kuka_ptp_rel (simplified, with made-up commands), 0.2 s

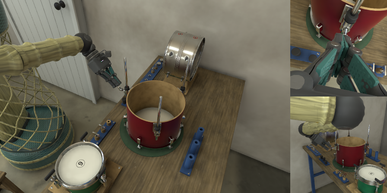R joints 77 50 77 112 28 81 -74, 779 -275 954, 61 -35 -71, -49 -87 1, 0. Torso joints 821. Base. Camera 904 -972 1556, 2 71 -70, 100 0 2

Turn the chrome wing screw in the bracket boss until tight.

PTP_REL {A1 -0.40, A2 2.03, A3 -0.44, A4 1.13, A5 -0.92, A6 -0.88, A7 -0.01}
GRIP(0.3)
